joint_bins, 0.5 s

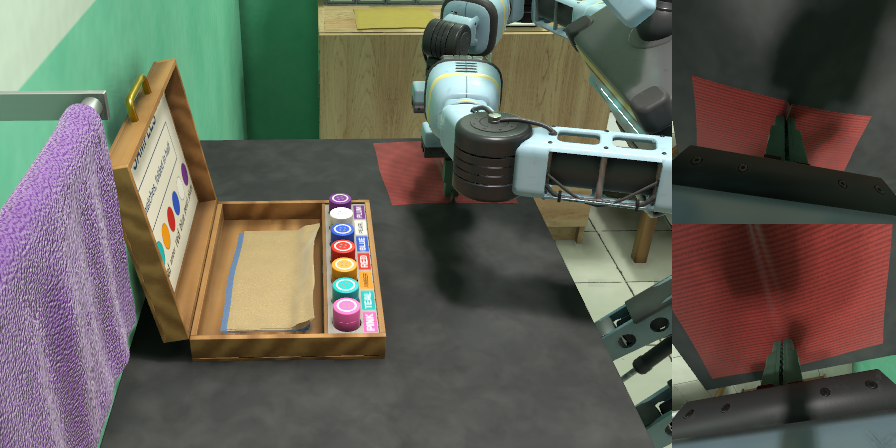R joints 121 78 -91 132 86 -87 -36, 387 -341 13, 0 -1 -100, 100 0 0, 2. L joints 122 -12 -92 86 -92 88 8, 390 -154 13, 0 0 -100, 100 1 0, 2. Torso joints 290. Base. Camera 623 1040 680, -2 -85 -53, -100 2 0

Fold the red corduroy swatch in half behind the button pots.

129 127 130 127 131 125 127 101 128 128 128 128 128 128 128 0 128 128 128 128
